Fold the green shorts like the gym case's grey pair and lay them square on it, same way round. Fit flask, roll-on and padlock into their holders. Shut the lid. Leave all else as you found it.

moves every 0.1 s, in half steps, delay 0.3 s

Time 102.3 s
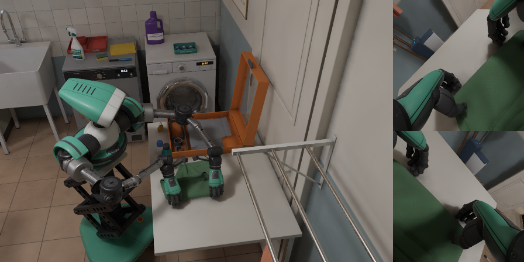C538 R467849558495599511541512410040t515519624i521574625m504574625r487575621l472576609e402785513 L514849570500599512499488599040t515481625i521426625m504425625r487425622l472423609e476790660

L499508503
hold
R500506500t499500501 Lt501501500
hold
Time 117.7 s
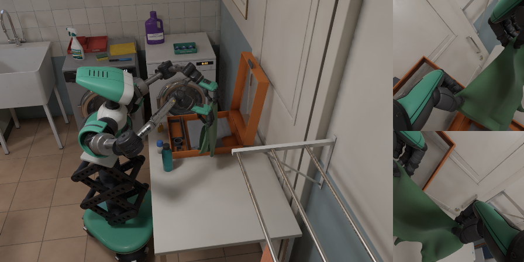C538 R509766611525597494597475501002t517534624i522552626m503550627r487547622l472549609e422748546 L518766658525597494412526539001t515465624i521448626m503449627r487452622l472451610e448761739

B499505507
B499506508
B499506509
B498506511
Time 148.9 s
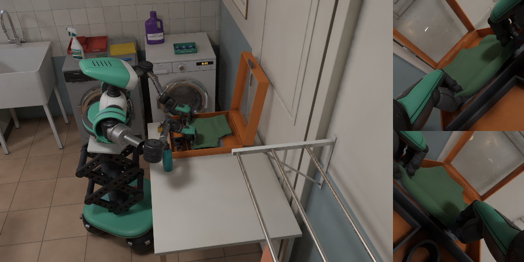C538 R487841667523597503591478534002t517534624i522552626m503550627r487547622l472549609e442781574 L480841715523597504403522507002t514465624i521448626m503449627r487452622l472451610e407787791

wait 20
R497502499 L500502500
R497506499 L500506500
R500510500 L500508500499500498500
R501510502502500499500 L500510500
R500510500501500497500 L500510500
R502510499 L501510502500500500500
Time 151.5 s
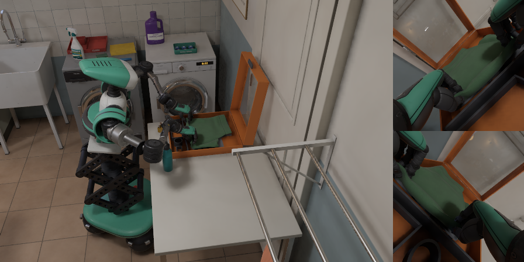C538 R487841667523597503591478534002t517534624i522552626m503550627r487547622l472549609e442782574 L480841715523597504403523507002t514465624i521448626m503449627r487452622l472451610e407787791

R507510501499500498500 L504512503501500497500
R510510502 L506512503
R512512501501500497500 L511512503501500497500
R514512501501500497500 L516514505
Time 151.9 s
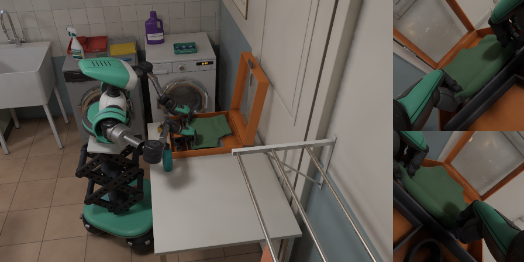C538 R487842667524597504591476534002t517534624i522552626m503550627r487547622l472549609e442783574 L480842715525597503403524507002t514465624i521448626m503449627r487452622l472451610e406788791

R516512500 L516514505
R516512500499500498500 L514514506500500500500
R513514500
hold
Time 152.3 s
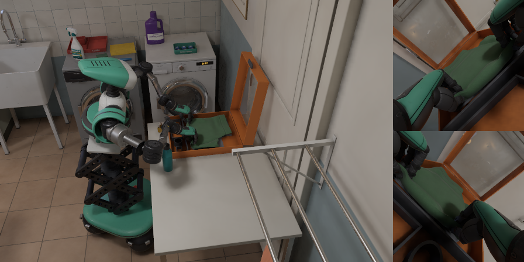C538 R488842668527596504590474534002t517534624i522552626m503550627r487547622l472549609e442783574 L481842715527596503404527507001t514465624i521448626m503449627r487452622l472451610e406789791

hold
hold
hold
hold
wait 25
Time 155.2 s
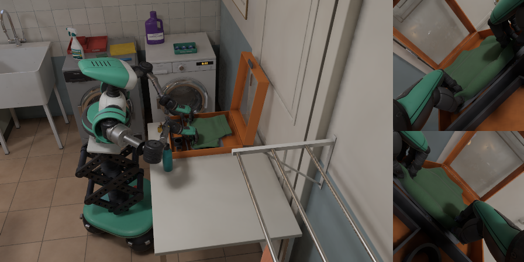C538 R489842668528596504590473535002t517534624i522552626m503550627r487547622l472549609e442783574 L482842715528596503404528507001t514465624i521448626m503449627r487452622l472451610e406789791

hold
hold
hold
R508514498
hold
hold
hold
hold
hold
hold
hold
hold
hold
hold
hold
R508514498
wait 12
R508508498t504544475i496471485m503485491r500501500l500501500 L504508503501500502500t507454473i497528485m502517490l500499500
R508502498t502532485i498483492m502494495r500507501l498506501 L504502503t505467484i498516492m501508494r500494501l499495500
R508496498t499508497i499503498m501510498r499518502l498516501 L504496503t502493497i500496499m500492498r500488501l498483501
R506492499t498490501i502516500m501515500r500518500l500522500 L504492503t500510500i499485500m501489497r499481500l500479500
R504492498t499487501i504519500m500518499r501512499l502516499 L503492501t499514501i496481500m501483499r501486500
Rt499485501i503515499m500513500r501508498l502507499 Lt499516501i497484499m501485500r501490499
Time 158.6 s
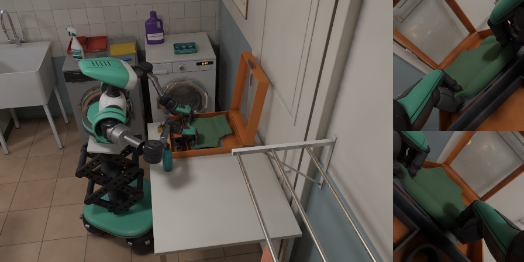C538 R489842668527596504590473534002t517535624i519553626m503550626r487549622l472551610e442783574 L482842715528596503404527507002t515465624i523448626m504448627r487451622l472450609e406789791

R499498498t500490500i500504499m500505500r500505499l501503499 L500498500t499507500i498494499m500493500l501497499
Rt500498500i500498499 Lt500501499i499501499
R500500500t500502500i499497500l500501500 Lt500498500i500503500m500502500r500499500
Rt500504500
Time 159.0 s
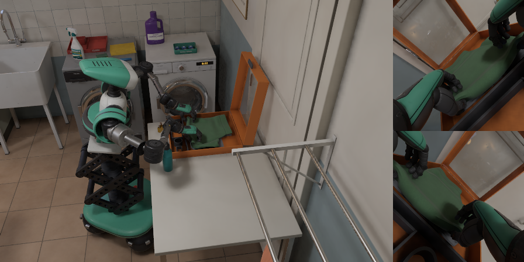C538 R490841668527596504590473534032t515524624i522572626m504570625r488567622l472571609e442783574 L483840716527596504404527507032t515476625i522429626m504430625r488432622l472429610e406788791

hold
hold
R500498500 L500498500
R500496500 L500496500
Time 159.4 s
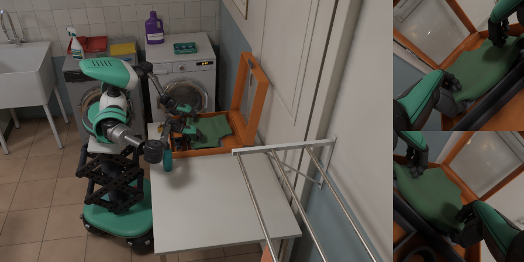C538 R490840668527596504590473534032t515523624i521570625m504570626r487570621l472573609e442783574 L483840716527596504404527507032t515477624i521430625m504430625r488430621l473428609e406788791

R500490500 L500490500
R500484500 L500482500
R498474501 L499474498
R498466501e498480496 L499468498
R500456500e497474495 L500458500
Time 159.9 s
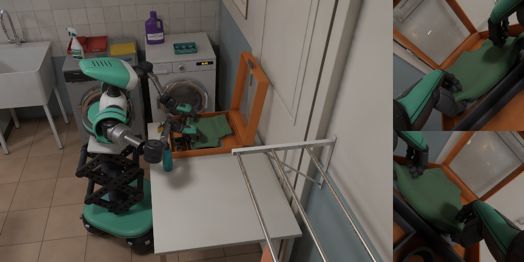C538 R490839668527596504590473534032t515523624i521570625m504570626r487570621l472572609e442782574 L483839716527596504404527507032t515477624i521430625m504430625r488430621l473428609e406788792

R500450500e496474497 L500450500
R500450500e496478497 L499450498
R500452500e496478497 L499452498
R500464500 L500464500
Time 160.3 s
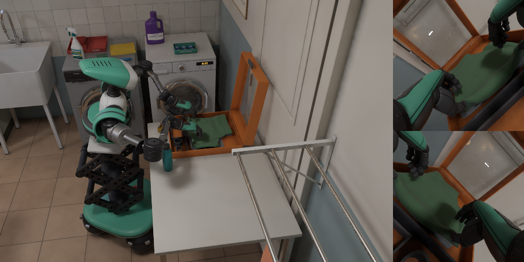C538 R490833668527596504590473534031t515523624i521570625m504570626r487570621l472572609e442779573 L483833715527596503404527507032t515477624i521430625m504430625r488430621l473428609e406785792

R500472500 L501472502
R500486500 L500484500
R500494500
hold
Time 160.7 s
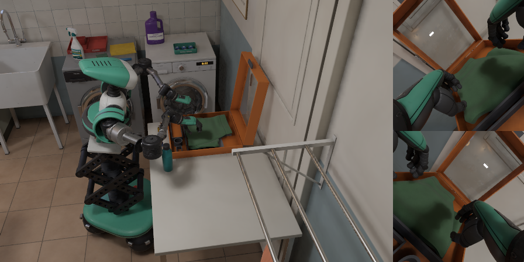C538 R490823668527596504590473534031t515524624i521570625m504570626r487570621l472572609e441774573 L483823715527596503404527507032t515477624i521430625m504430625r488430621l473428609e406782792

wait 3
R500502500 L500502500
L501502502
hold
hold
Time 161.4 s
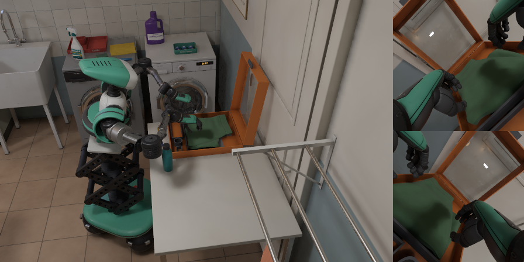C538 R490821668527596504590473534031t515524624i521570625m504570626r487570621l472572609e441774573 L483821715527596503404527507032t515477624i521430625m504430625r488430621l473428609e406781792

R500500500
hold
R505500502501500502500 L506500499
R517500502500500504500 L517500502500500504500
R530504505499500507500 L530504505499500507500
R540508506498500510500 L538508507498500510500e518492491
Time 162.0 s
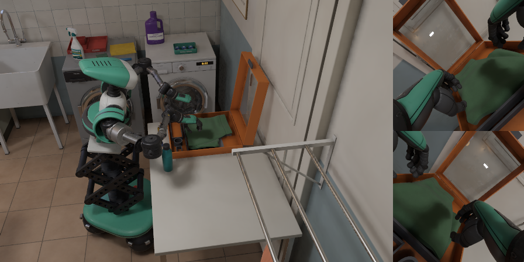C538 R490822668527596504590473534031t515524624i521570625m504570626r487570621l472572609e441774573 L483821716527596503404527507032t515477624i521430625m504430625r488430621l473428609e406781792

R543512509499500512500 L542512507499500512500
R543512509499500512500 L542512507499500512500
R540514506499500512500e514496522 L540516508498498513500
R537518505499500512500 L538518507498498513500
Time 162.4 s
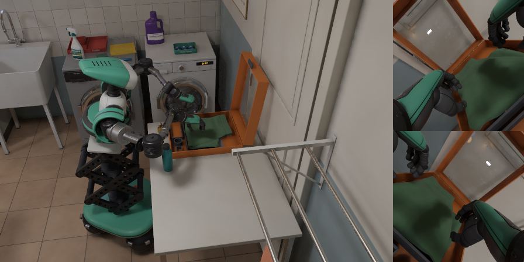C538 R495823669522597503591478534031t515524624i521570625m504570626r487570621l472572609e443774575 L488823716523597503403522507032t515477624i521430625m504430625r488430621l473428609e409781791

R534520504498500510500 L535518506498500510500
R532522505497500511500 L532520505498500510500
R531524504498500510500 L530524505498500510500
R527528504498500510500 L527528504498500510500
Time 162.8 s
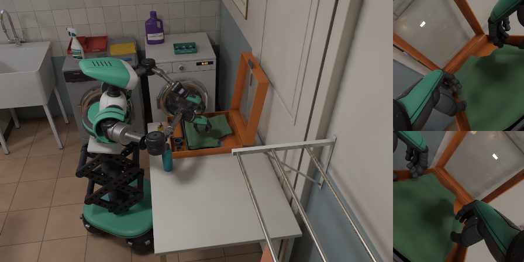C538 R503826670513599503593486534031t515524624i521570625m504570626r487570621l472572609e446774579 L496826718513599502401513506032t515477624i521430625m504430625r488430621l473428609e414781787

R526534502498500510500 L525534505498500510500
R522538504498500510500 L522538504498500510500
R520536503499500507500 L520536503498500508500e515506485
R514528501498502505500 L515530503498500505500
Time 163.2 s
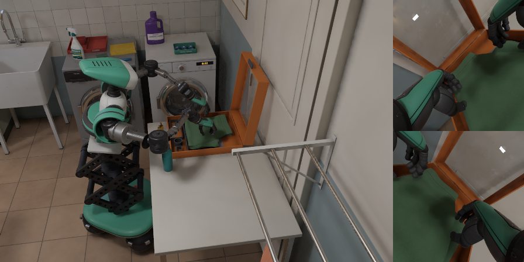C538 R510831671506600501594494535031t515524624i521570625m504570626r487570621l472572609e448776584 L503831719506600501400505506032t515477624i521430625m504430625r488430621l473428609e418782784

R507518501500500504500 L508518502
R503510501 L502510499501500502500
R500502500500500500500
hold
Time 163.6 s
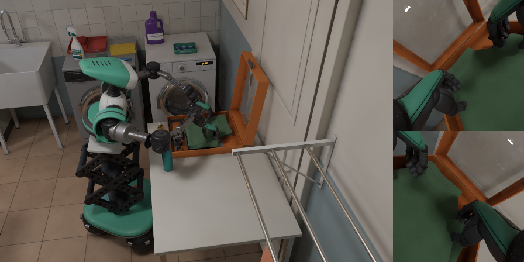C538 R514838672499600500594501534031t515524624i521570625m504570626r487570621l472572609e450778588 L507838720499600500400499506032t515477624i521430625m504430625r488430621l473428609e421784781

hold
hold
hold
L500498500
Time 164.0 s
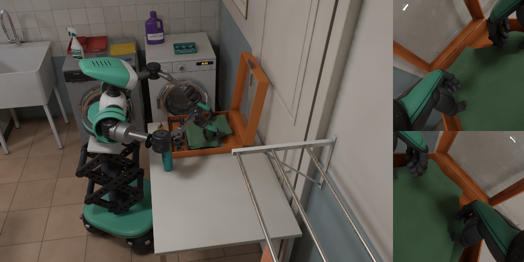C538 R514840672498600500594502535031t515524624i521570625m504570626r487570621l472572609e451779589 L507840719498600500400498506032t515477624i521430625m504430625r488430621l473428609e422784781

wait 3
R500500500 L498500501
hold
R500502500 L500502500
hold
R500502500 L500502500
hold
R498502501
L498500501
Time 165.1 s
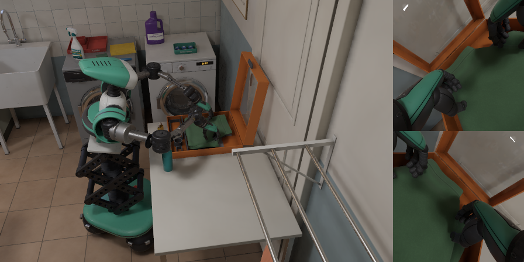C538 R514840672498600500594502535031t515524624i521570625m504570626r487570621l472572609e451779589 L507840719498600500400498506032t515477624i521430625m504430625r488430621l473428609e422784781

L500502500
R500500500 L500502500
R500502500
L497502499
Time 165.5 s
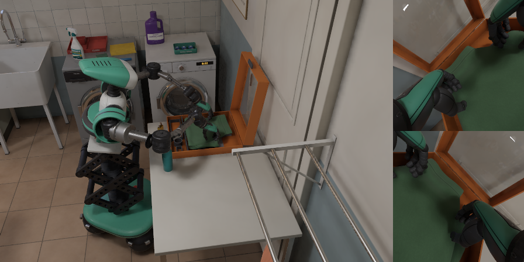C538 R514841672498600500594502535031t515524624i521570625m504570626r487570621l472572609e451780589 L507840720498600500400498506032t515477624i521430625m504430625r488430621l473428609e421784781

R499502498
hold
hold
hold
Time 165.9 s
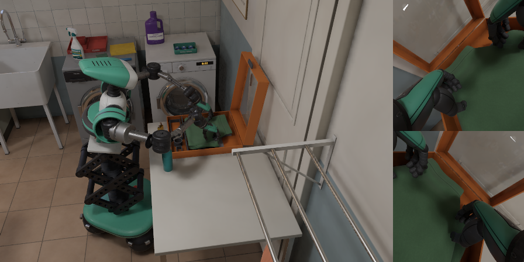C538 R514841672498600500594502535031t515524624i521570625m504570626r487570621l472572609e451780589 L507841719498600500400498506032t515477624i521430625m504430625r488430621l473428609e421785781

R500500500 L500500500
L500502500
R500502500
R500504500 L500502500
L500502500
R498502501 L500504500
R498502501
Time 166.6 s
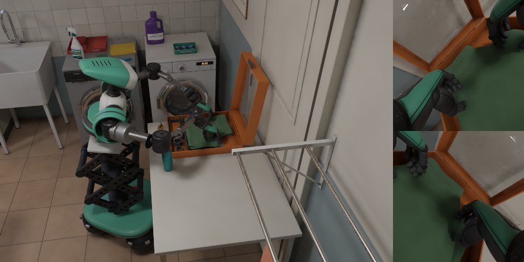C538 R514842672498600500594502535031t515524624i521570625m504570626r487570621l472572609e451780589 L507841720498600500400498506032t515477624i521430625m504430625r488430621l473428609e421785781

R500504500 L500504500
R500502500
hold
R500502500 L498502501
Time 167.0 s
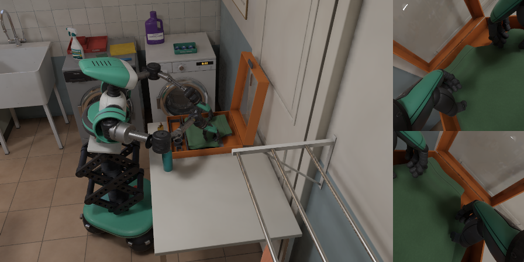C538 R514842672498600500594502535031t515524624i521570625m504570626r487570621l472572609e451780589 L507842720498600500400498506032t515477624i521430625m504430625r488430621l473428609e422785781

hold
hold
L500502500i501499500
R500502500
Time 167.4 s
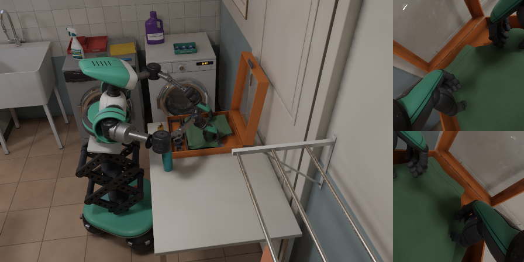C538 R514843672498600500594502535031t515524624i521570625m504570626r487570621l472572609e451780589 L507842720498600500400498506031t515477624i521430625m504430625r488430621l473428609e421785781

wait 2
R500502500 L500502500
Ri500501501 Li500500501m499500501
Lt499500500
L500502500
Rm500500499
hold
Ri501501500 Li500499500
hold
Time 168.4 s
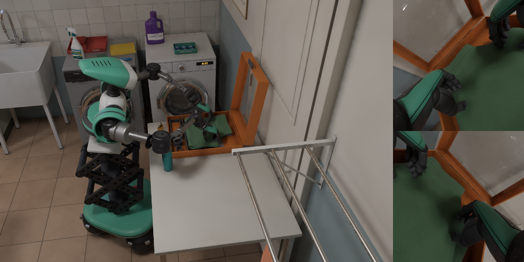C538 R514843672498600500594501535031t515524624i521570626m504570625r487570621l472572609e451781589 L507843720499600500400499506031t515476624i521431626m504430626r488430621l473428609e421785781

Rt499500500 Lm501500500
Rm500500501
Ri500501500 L502502499i500499499
R503502501
L504502500
R504502500i500501500 Lm500499499
R507500501 L505500502
R507502501 L507500501i500499501
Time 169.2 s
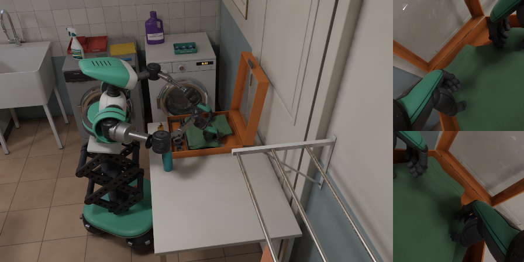C538 R514843672498600500594501535031t515524624i521569625m504570625r487570621l472572609e451781589 L507843720499600500400498506031t515476624i521430625m504431625r488430621l473428609e422786780

R507502501i499502500 L509500500m499499501
R505502502 L507502501
R507500501t500501500 L505502502t500499500
R507502501i500502500 L505502502i500498501
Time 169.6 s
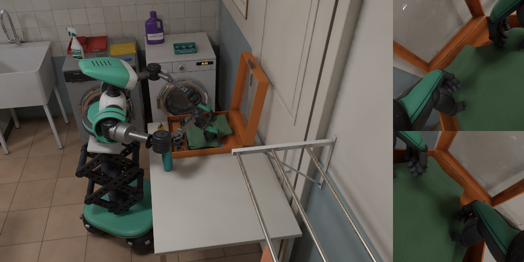C538 R515843672498600500594502535031t515523624i521569625m504570625r487570621l472572609e451781590 L508843720498600500400498506032t515477624i521430625m504430624r488430621l473428609e422786780

Rt501501500 L505500502t501499500
R503502501i500502500 L504502500
R503500501
Ri501502501
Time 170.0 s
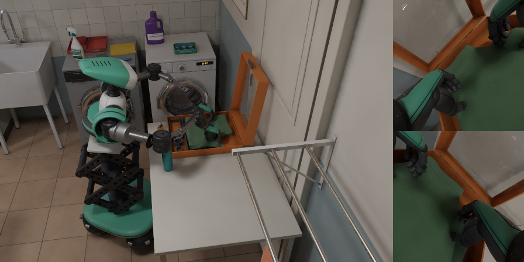C538 R517843672498600500594502535031t514523624i520570625m504570626r487570621l472572609e451781591 L509843720498600500400498506032t515477625i521430626m504430625r488430621l473428609e422786780

Li500498500
Lm501499501
Lm501499500
hold
Li500498500
R503500501i500501500 L503498501
R504494500499500503500t501502500 L504494500499500503500t500499499
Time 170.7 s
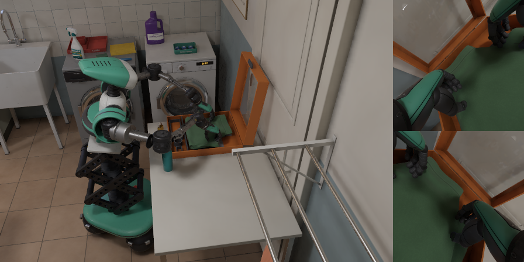C538 R517843672498600500594501535032t515523624i521571626m504570626r487570621l472572609e451781591 L510843720498600500400498506032t515477625i521430626m504430625r488430621l473428609e423786779

R507492501497500504500 L511492499i500498500
R512494498 L514494497501502502500m500501500
R515498494t500499500i500499500 L517496493501504502500i500500499
R518500488 L520496491500504500500t500497500i500503500r500503500l500504500
R520500487 L522498490500504500500t501488498i500507499m500502499r500504500
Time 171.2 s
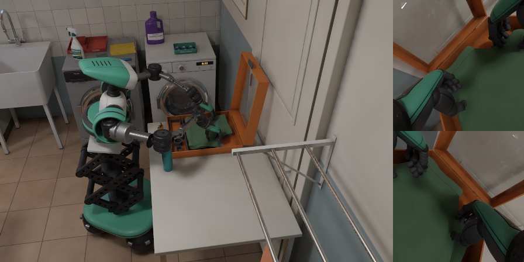C538 R518842672497600499594503535031t516525624i521571625m504570626r487570621l472572609e452781592 L511842720497600500400497507032t515476624i521429625m504429625r488430621l473428609e423785779

R520502487 L521500489500506500500t501480495i500511498m500505499r500504500l500504500
R520502487 L521500489500506500500t501484496m500505499r500504500l500503500
R520502487 L521500489499508498500t500496499i500504499r500504500l500504500
R519500490 L520500487499508498500t499518504i500491502m500495501r500495500l500495500
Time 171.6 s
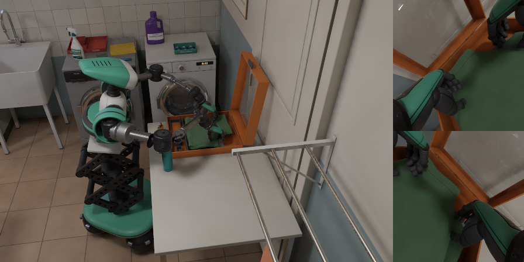C538 R522842670497600499594504535031t515524625i521570625m504570626r487570621l472572609e452781592 L515842718496600500401496510021t516468623i521434625m504431625r488433621l472431609e426785776

R518500491 L520500487500510500500
R516500492 L518500488500510500500
R516500492 L518500486500508500500
R511498492t499500500 L516500487500508500500
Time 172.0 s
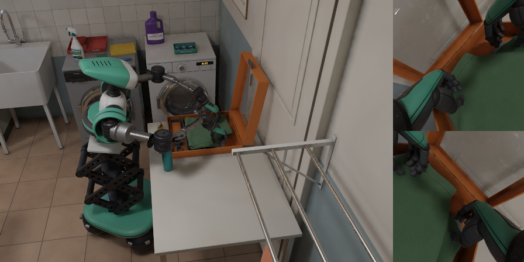C538 R526842668497600499594504535031t515524625i521570625m504570626r487570621l472572609e452782593 L520842715497600500401497515020t516468623i521434625m504432625r488433621l472431609e429786772

R509496491 L515500485499508498500
R506492490 L516500487501506497500
R504484491 L513500486502506499500
R503478489 L513500486500506500500
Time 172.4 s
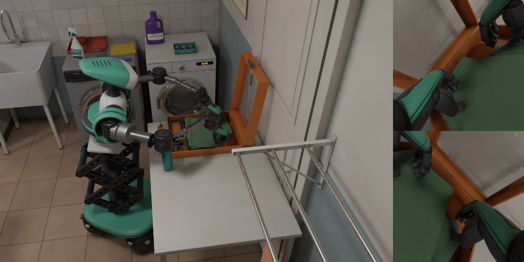C538 R529842666497600499594504535032t516523625i521570625m504570626r487570621l472572609e452782594 L523842713496600500403496522031t515476624i521430625m504430625r488430621l472428609e432787768

R503476489 L511500487500506500500
R503474489 L511500487500506500500
R502474490 L511500487500506500500
R499474489 L512500484499506498500
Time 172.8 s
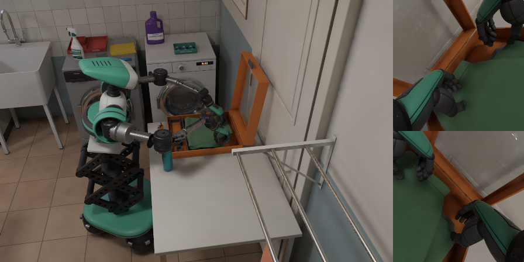C538 R530839664497600499594503535032t515523625i521570625m504570626r487570621l472572609e452781593 L526842710496600501404496526031t515476624i521430625m504430625r488430621l472428609e434787765

R498474488e497484490 L510500485499506498500
R500476487 L510500485500506500500
R500480487 L510500485500506500500
R498482488 L511498487
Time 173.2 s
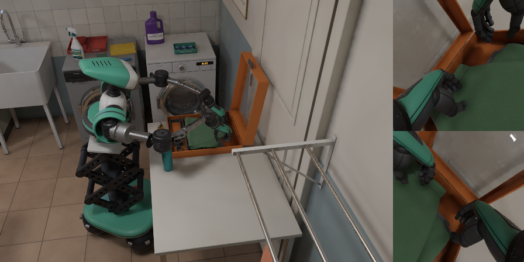C538 R530834662497600499594503535032t515523625i521570625m504570626r487570621l472572609e451780591 L529842707497600501405497531031t515476624i521430625m504430625r488430621l472428609e436788761

R497482486 L511498487500504500500
R497482486 L511500487
R497482486 L512500484500502500500
R497484486 L512500484500502500500
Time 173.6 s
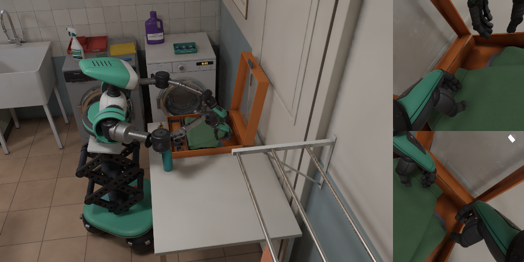C538 R530830659497600499594503535032t515523625i521570625m504570626r487570621l472572609e451777589 L531842704497600501406497534031t515476624i521430625m504430625r488430621l472428609e438788758

R496484484 L513498482500504500500
R496482484 L512500484
R496482484 L512500484501504497500
R497484481 L512500484
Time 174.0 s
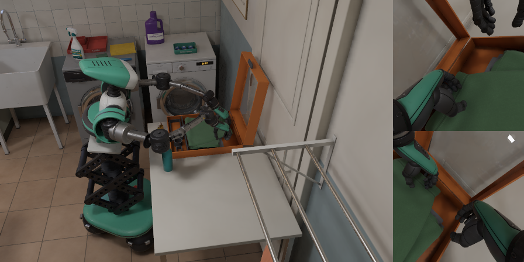C538 R529826656497600499594503535032t515523625i521570625m504570626r487570621l472572609e449776586 L534842701496600501407496536031t515476624i521430625m504430625r488430621l472428609e440789753

R497486481 L512498484500502500500
R495486482 L512498484500502500500
R495484482 L510500485500504500500
R495484482 L510500485
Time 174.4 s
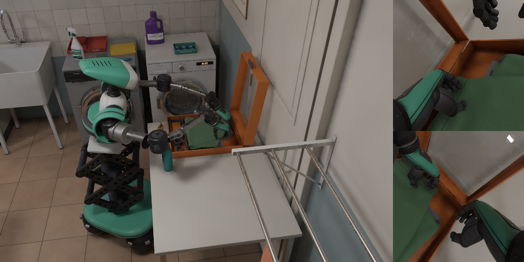C538 R529823652497600499594503535032t515523625i521570625m504570626r487570621l472572609e448775583 L536842698497600501408497538031t515476624i521430625m504430625r488430621l472428609e441789748

R495484482 L510498485500502500500
R496486480 L510498488500502500500
R496484480 L507498487499504498500
R495486482 L507500487
